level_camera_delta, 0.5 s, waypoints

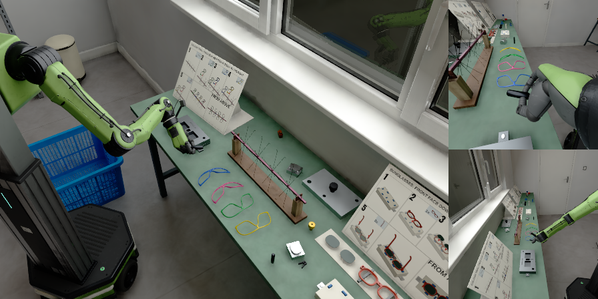R -159 1077 1125, 51 86 7, 13 0 -99, 4, tips 18 33 106, 19 59 108, 7 44 63, -10 43 56. Base. Camera 1151, -2 69 72, 100 3 0

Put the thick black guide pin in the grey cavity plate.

R500499501500500500496t500503498i501494497m500500500r500500500 B431495583
